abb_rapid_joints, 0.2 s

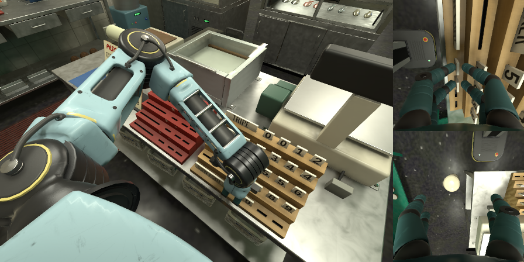R joints 10 117 2 106 -60 95 105, 375 -426 340, 0 0 -100, 0 100 0, 112, tips 19 -66 131, 19 66 131, -19 66 131, -19 -66 131. L joints 97 33 -118 129 -114 70 102, 354 83 73, 20 0 -98, 98 0 20, 10, tips 19 13 131, 19 -13 131, -19 -13 131, -19 12 131. Torso joints 804. Base. Head 39 50. Camera 113 47 600, 50 40 -77, 63 -78 0
T_ROB_R: MoveAbsJ [10.4,117.2,2.1,105.7,-60.4,94.8,105.0], vmax, fine, tool0;
T_ROB_R: g_MoveTo 111.7;
T_ROB_R: Set_thumb [18.6,-65.8,131.2];
T_ROB_R: Set_index [18.6,65.7,131.2];
T_ROB_R: Set_middle [-18.6,65.7,131.2];
T_ROB_R: Set_ring [-18.6,-65.7,131.2];
T_ROB_L: MoveAbsJ [96.9,33.1,-117.6,129.3,-113.5,70.1,101.6], vmax, fine, tool0;
T_ROB_L: g_MoveTo 9.7;
T_ROB_L: Set_thumb [18.6,13.3,131.3];
T_ROB_L: Set_index [18.6,-12.6,130.9];
T_ROB_L: Set_middle [-18.6,-12.5,130.7];
T_ROB_L: Set_ring [-18.6,12.5,130.8];
Set_torso [804.4];
Set_base [0.0,0.0,0.0];
Set_head [39.0,50.1];

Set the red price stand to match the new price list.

T_ROB_L: MoveAbsJ [96.4,32.9,-117.9,128.9,-114.1,69.9,101.7], vmax, fine, tool0;
T_ROB_L: g_MoveTo 10.1;
T_ROB_L: Set_thumb [18.6,13.2,131.3];
T_ROB_L: Set_index [18.6,-12.8,130.7];
T_ROB_L: Set_middle [-18.6,-12.8,130.8];
T_ROB_L: Set_ring [-18.6,12.8,130.9];
Set_base [0.0,-0.2,0.0];
